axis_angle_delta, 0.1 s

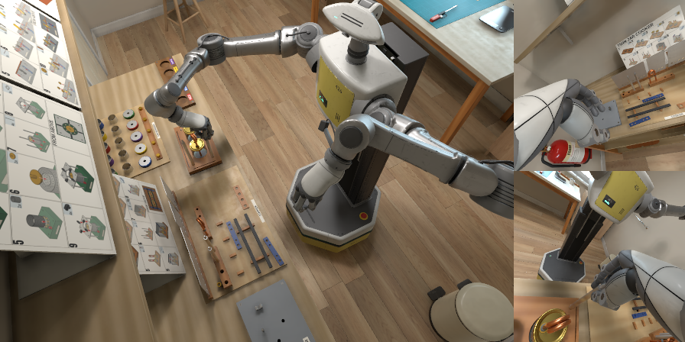R 599 -157 1035, -3 4 -100, -87 49 5, 2, tips 17 41 134, 26 61 135, 6 58 134, -11 46 60. L 426 362 1255, 0 0 -100, -96 -26 0, 35, tips 14 -25 134, 26 -77 136, 7 -77 135, -11 -43 71. Base. Camera 657 691 2061, -15 -50 -85, -91 41 -8

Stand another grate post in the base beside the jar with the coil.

right position: 0.0 0.0 -0.2; rotation: -0.73 -0.37 -0.58 1.3; gripper: 0.0; thumb: -0.6 1.6 -0.5; index: -0.3 -1.3 -0.5; middle: 0.0 -0.1 -0.1; ring: 0.0 0.0 0.0
left position: 0.0 0.0 0.0; gripper: 3.5; thumb: -0.1 0.0 0.0; index: 0.0 0.1 0.0; ring: 0.0 0.0 0.0
base: 0.0 0.0 0.0
